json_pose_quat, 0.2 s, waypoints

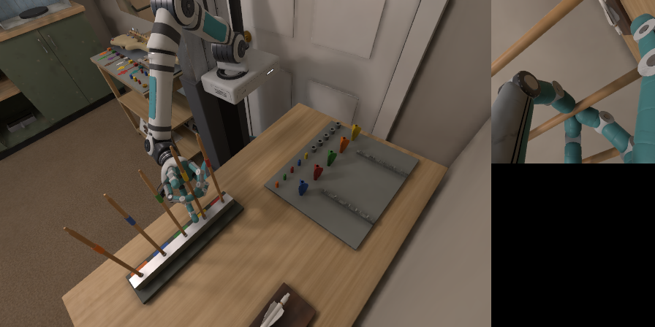R 457 -555 174, 97 -22 -2, 22 97 0, 5, tips 0 -10 131, 89 -29 145, 6 8 131, -6 8 132, -89 -29 145. Base. Camera 837 -693 718, -49 42 -76, 74 66 -11
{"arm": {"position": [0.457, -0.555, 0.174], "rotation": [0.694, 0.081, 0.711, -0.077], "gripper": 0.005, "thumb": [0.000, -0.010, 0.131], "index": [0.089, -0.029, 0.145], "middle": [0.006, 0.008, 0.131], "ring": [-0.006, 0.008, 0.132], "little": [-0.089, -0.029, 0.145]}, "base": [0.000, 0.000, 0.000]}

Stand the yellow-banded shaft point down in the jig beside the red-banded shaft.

{"arm": {"position": [0.457, -0.555, 0.173], "gripper": 0.000, "thumb": [0.000, -0.011, 0.131], "middle": [0.006, 0.008, 0.132], "ring": [-0.006, 0.007, 0.132]}}
